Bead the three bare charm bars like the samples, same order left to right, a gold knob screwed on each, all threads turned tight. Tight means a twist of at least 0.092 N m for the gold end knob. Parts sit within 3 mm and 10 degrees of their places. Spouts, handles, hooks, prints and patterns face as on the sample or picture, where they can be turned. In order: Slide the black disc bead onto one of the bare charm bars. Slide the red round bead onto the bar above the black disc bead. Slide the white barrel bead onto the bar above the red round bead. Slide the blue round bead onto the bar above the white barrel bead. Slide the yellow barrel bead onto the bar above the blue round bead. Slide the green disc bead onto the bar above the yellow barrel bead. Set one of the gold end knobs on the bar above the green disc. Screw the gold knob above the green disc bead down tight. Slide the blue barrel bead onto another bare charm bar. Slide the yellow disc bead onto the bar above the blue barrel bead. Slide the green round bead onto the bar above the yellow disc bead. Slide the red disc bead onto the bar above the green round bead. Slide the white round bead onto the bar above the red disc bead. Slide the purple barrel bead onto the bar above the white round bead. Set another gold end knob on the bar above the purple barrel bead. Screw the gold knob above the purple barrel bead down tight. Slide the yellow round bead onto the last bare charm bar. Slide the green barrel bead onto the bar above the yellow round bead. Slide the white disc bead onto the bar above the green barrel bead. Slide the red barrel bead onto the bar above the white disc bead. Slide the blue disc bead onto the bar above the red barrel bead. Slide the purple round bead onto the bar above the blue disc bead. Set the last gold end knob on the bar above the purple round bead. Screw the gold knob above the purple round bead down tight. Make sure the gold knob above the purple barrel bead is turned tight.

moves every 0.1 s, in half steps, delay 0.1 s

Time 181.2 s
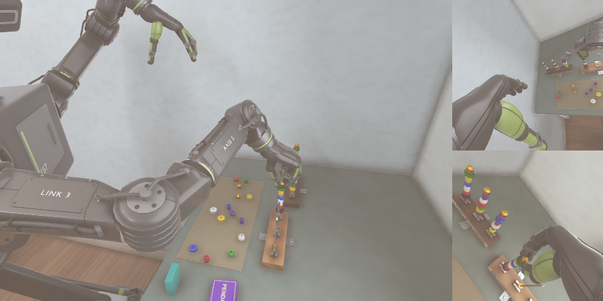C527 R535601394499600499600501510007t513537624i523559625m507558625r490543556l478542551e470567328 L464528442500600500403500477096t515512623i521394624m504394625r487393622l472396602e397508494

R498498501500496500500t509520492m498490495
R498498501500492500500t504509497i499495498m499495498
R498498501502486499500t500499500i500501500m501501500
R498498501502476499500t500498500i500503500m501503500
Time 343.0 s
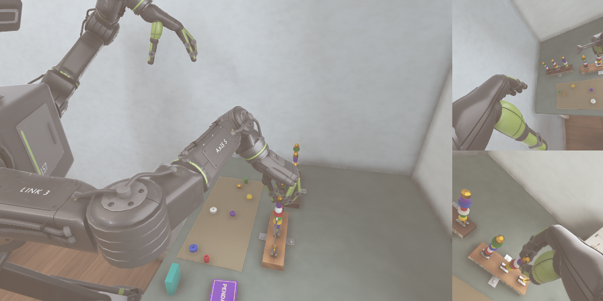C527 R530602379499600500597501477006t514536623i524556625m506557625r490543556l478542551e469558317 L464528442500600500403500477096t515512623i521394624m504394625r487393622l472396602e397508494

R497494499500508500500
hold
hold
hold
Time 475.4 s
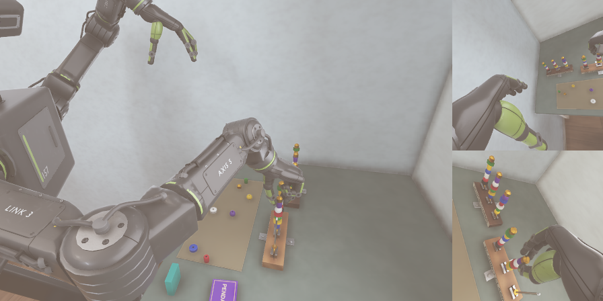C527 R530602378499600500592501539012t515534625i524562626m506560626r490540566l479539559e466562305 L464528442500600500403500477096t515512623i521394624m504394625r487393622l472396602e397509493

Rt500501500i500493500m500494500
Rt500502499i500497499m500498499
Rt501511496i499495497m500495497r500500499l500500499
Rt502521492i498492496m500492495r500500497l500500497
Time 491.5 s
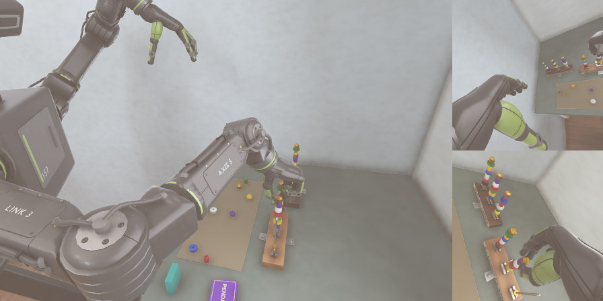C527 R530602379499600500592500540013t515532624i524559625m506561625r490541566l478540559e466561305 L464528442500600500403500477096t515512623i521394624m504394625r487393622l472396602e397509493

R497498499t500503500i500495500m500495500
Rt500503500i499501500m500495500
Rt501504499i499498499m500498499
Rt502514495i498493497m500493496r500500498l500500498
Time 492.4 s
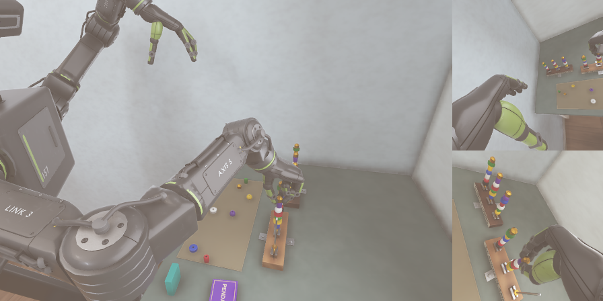C527 R530602379499600500592500540006t514536623i523556625m505557625r490541562l479540556e466562305 L464528442500600500403500477096t515512623i521394624m504394625r487393622l472396602e397509493

R497496499500524500500r500500497l500500498
R497496499500544500500l500500498
R498496501500554500500
R498496501500552500500m500489495r500501498l500501498e510488533
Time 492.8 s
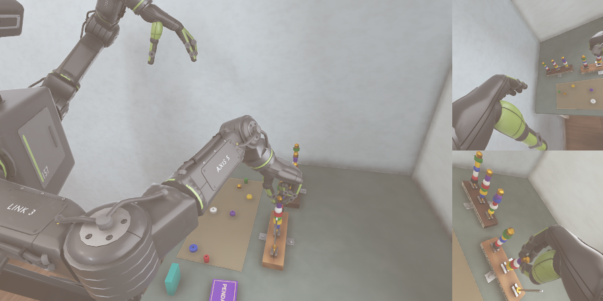C527 R530602379499600501598501519004t514537623i525555625m505555624r490540559l479540553e467561309 L464528442500600500403500477096t515512623i521394624m504394625r487393622l472396602e397509493

R500496500500532500500
R499496498498512501500
Rt505524490i496491496m501488494r499501499l500501499
hold
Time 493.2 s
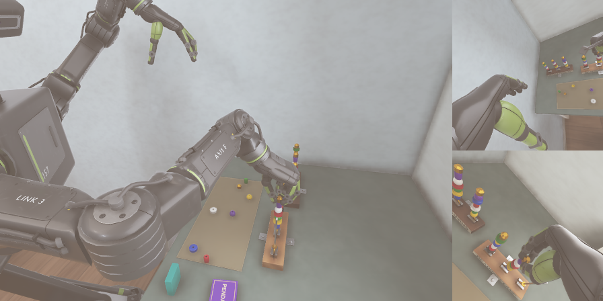C527 R530602379499600500600501499003t513537623i525553624m504556625r490541557l478541552e468560312 L464528442500600500403500477096t515512623i521394624m504394625r487393622l472396602e397509493

R499496496500502500500
R499496496500516500500m500486493r500501499
R499496496500528500500
R499496498500522500500i497488495
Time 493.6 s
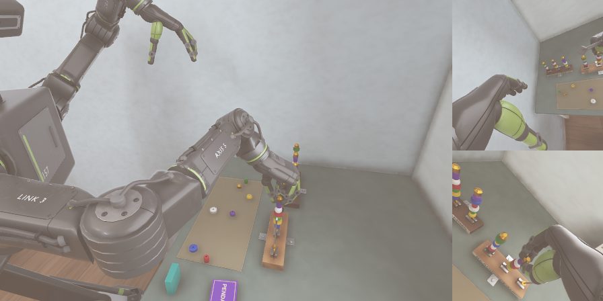C527 R530602379499600500600501491004t512537623i524555625m505557625r490542556l478542551e469560314 L464528442500600500403500477096t515512623i521394624m504394625r487393622l472396602e397509493

hold
hold
R497496499500516500500
R499496498500530500500
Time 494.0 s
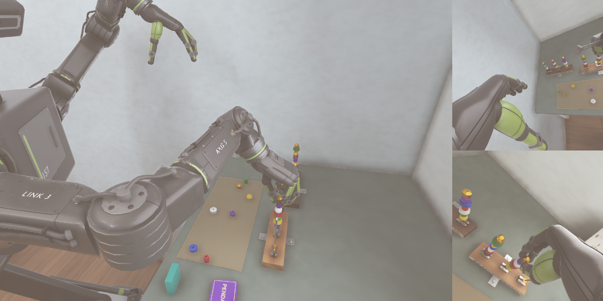C527 R530602379499600500599501483004t512537623i525555625m505556625r490543556l478542551e469560316 L464528442500600500403500477096t515512623i521394624m504394625r487393622l472396602e397509493

R499496498500522500500
hold
Rt508524489
hold
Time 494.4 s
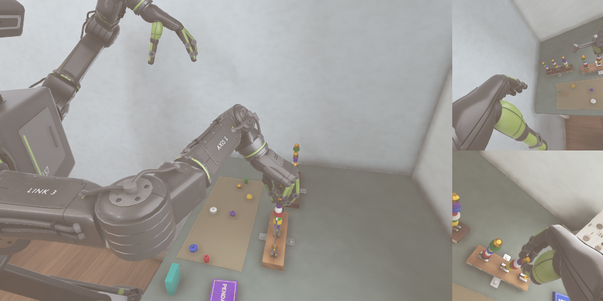C527 R530602379499600500595501470004t511537623i524554625m505556625r490543556l478542551e469560318 L464528442500600500403500477096t515512623i521394624m504394625r487393622l472396602e397509493

R497496499500502500500
R497494499500508500500
R497494499500514500500
Rt509524490
R497494499500504500500
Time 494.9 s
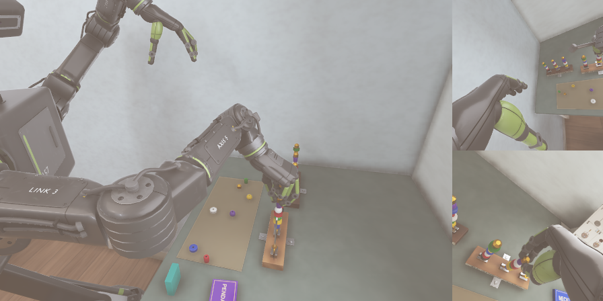C527 R530602379499600500593501464003t511537623i525554625m505556625r490543556l478542551e470560320 L464528442500600500403500477096t515512623i521394624m504394625r487393622l472396602e397509493

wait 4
R497492499t510524490
hold
hold
R500492500500508500500
R500492500500516500500
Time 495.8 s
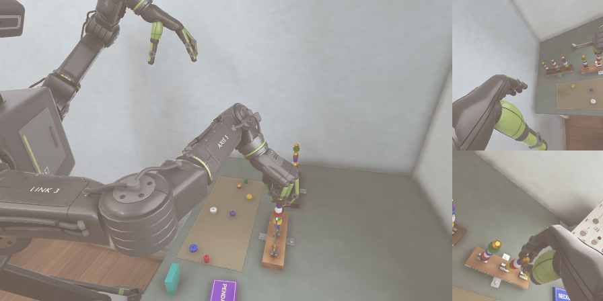C527 R530602379499600500593501463004t511537623i525554625m505556625r490543556l478542551e470560321 L464528442500600500403500477096t515512623i521394624m504394625r487393622l472396602e397509493

Rt511525489
R499492498500504500500
hold
Rt507524490m501488494
Rt507523490m501489494
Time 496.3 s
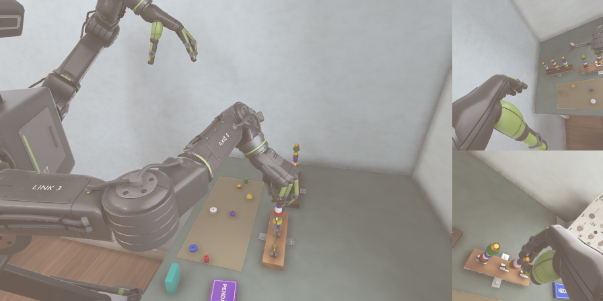C527 R530602379499600500591501458003t511537623i525554625m505555625r490543556l478542551e470560322 L464528442500600500403500477096t515512623i521394624m504394625r487393622l472396602e397509493

R498492501500498500500t506517494i498494497m500494496r500499502l500499501
R498492501500492500500t505503499i500503500m499502499r500499504l501499503
R498494501500484500500t505493501i500510500m500507500r500498508l501497506
R499494498500478500500t505492501i499510500m501508500l501498507
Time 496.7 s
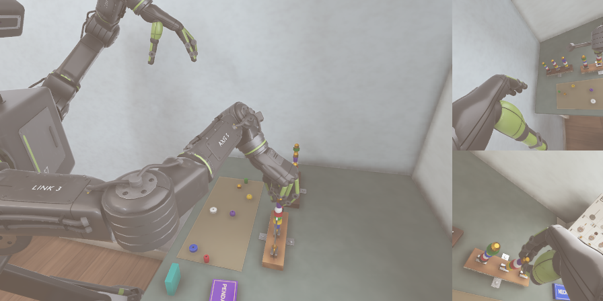C527 R530602379499600500592501461008t511535623i525557625m506559625r490541559l478541553e470559321 L464528442500600500403500477096t515512623i521394624m504394625r487393622l472396602e397509493

R497498499501464502500t504492501i499508500m501507500e494498468
R497502499501452502500t501496501i499503501m500503501r500500502l500500502
R497500499500446500500t500499500r500500502l500500501
R497500499500450500500m500499500
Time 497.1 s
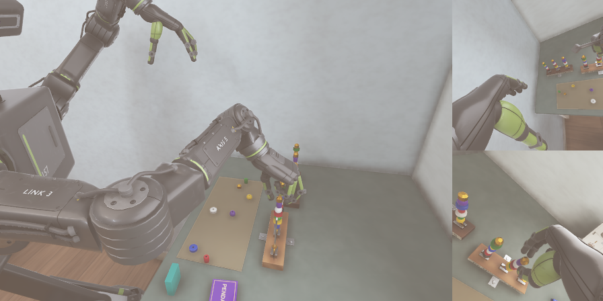C527 R531601379499600500599501490024t516527625i524566625m507566626r490540565l479539559e468560313 L464528442500600500403500477096t515512623i521394624m504394625r487393622l472396602e397509493

R497498499502468499500
hold
hold
hold
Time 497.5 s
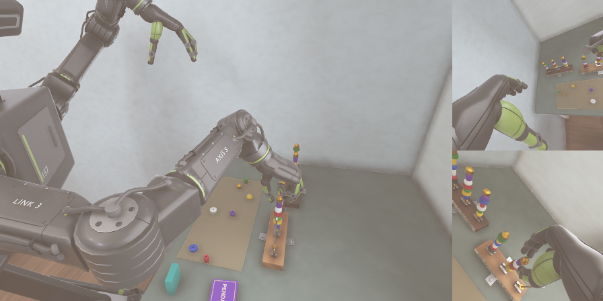C527 R530601379499600500600501510023t515528624i524565626m507565625r490540566l479539559e467560310 L464528442500600500403500477096t515512623i521394624m504394625r487393622l472396602e397509493

hold
hold
R497502499
hold
hold
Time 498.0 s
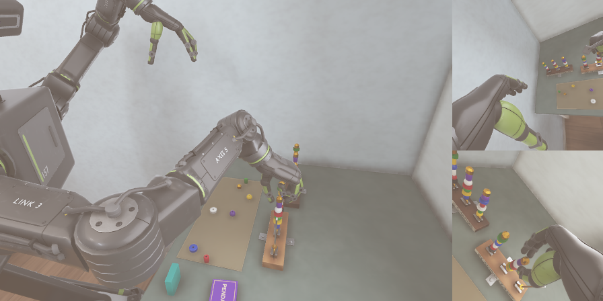C527 R530602379499600500600501509023t515528624i524565626m507565625r490540566l479539559e467561310 L464528442500600500403500477096t515512623i521394624m504394625r487393622l472396602e397509493

hold
Rt500504500i500494500m500495500
R497496497498500501500
Ri500494499m500495500
Rt500503500i500493499m500495500
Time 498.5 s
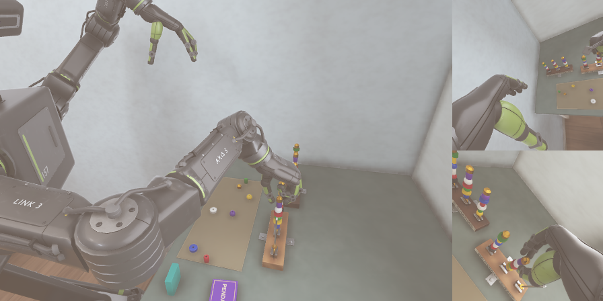C527 R530602379499600500600501509015t515531624i524560626m507561625r490540566l479539559e467561310 L464528442500600500403500477096t515512623i521394624m504394625r487393622l472396602e397509493

Rt499503500i500496500m500495500
Rt499504500i499500500m499500500
Rt500499500i500499499m500498499
Rt501509497i499493497m499494497r500500499l500500499
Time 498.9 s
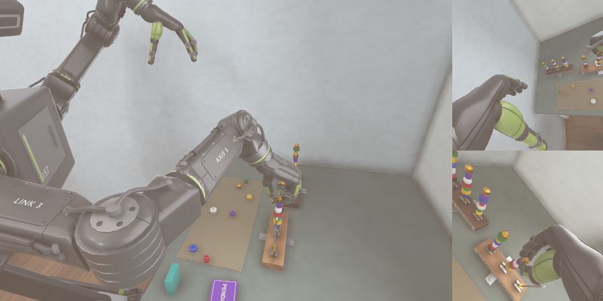C527 R530602379499600500600501509011t515533624i524559626m506559626r490540566l479539559e467560310 L464528442500600500403500477096t515512623i521394624m504394625r487393622l472396602e397509493

Rt502519493i498487496m499488495r500500497l501500497
Rt503526489i497484494m499485493
Rm500488494r500500497l501501497
R497496499500504500500t502522491i497487495m500490495r500500497l501500497
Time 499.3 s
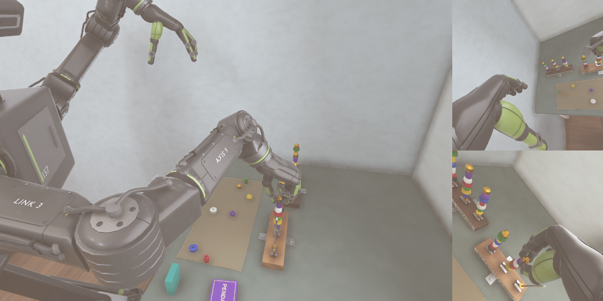C527 R530602378499600500600501509005t516536623i525557625m506555625r490540563l479539556e467561310 L464528442500600500403500477096t515512623i521394624m504394625r487393622l472396602e397509493

R498496501500522500500t502523490i496486494l500500498
R498496501499544498500t502525489i496485494m499489495r500500497l500500498e508492531
R498496501499554498500l500500498
R497496499500552500500r500501497l500501498
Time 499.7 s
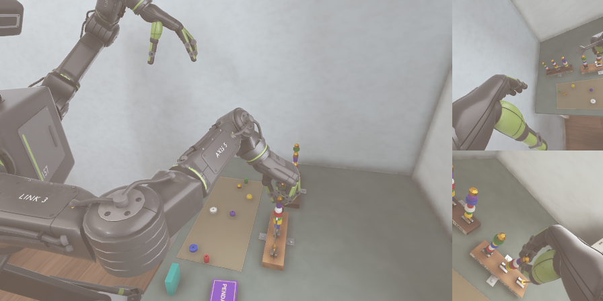C527 R530602379499600500598501482005t514536623i524555625m507556625r490540559l479540554e469560316 L464528442500600500403500477096t515512623i521394624m504394625r487393622l472396602e397509493

R497496499500532500500
Rt506525489m498487493r500501498l500501499
R497496497500502500500
hold
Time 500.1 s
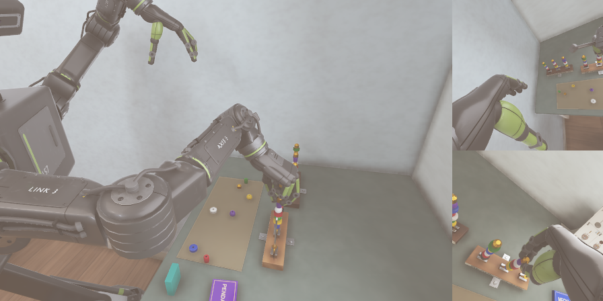C527 R530602379499600500595501468004t512536623i524555625m506557625r490541557l478541552e469560319 L464528442500600500403500477096t515512623i521394624m504394625r487393622l472396602e397509493

R499494496500502500500t508524489r499501499l500501499
R499494498500514500500
R499494498500526500500
R499494498500520500500
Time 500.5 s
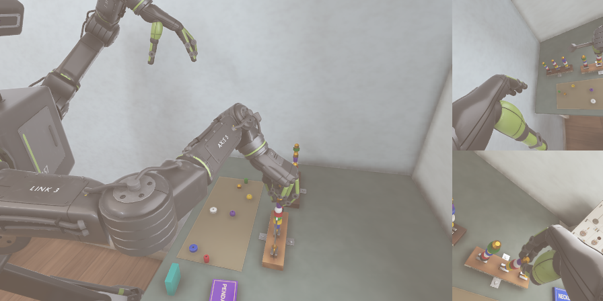C527 R530602379499600500591501459004t511536623i524554625m505556625r490542556l478542551e470560322 L464528442500600500403500477096t515512623i521394624m504394625r487393622l472396602e397509493

R499494498500508500500t510525490r500501499
hold
hold
R499496496500514500500
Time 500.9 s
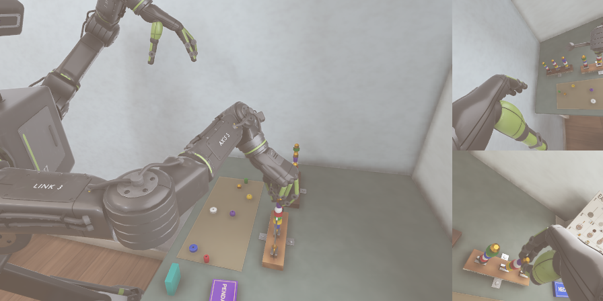C527 R530602379499600500590501456004t511536623i524554625m505556625r490543556l478542551e470560323 L464528442500600500403500477096t515512623i521394624m504394625r487393622l472396602e397509493

R499496496500526500500t512525489e504490528
R499494498500520500500
Rt507524490i496489495
hold
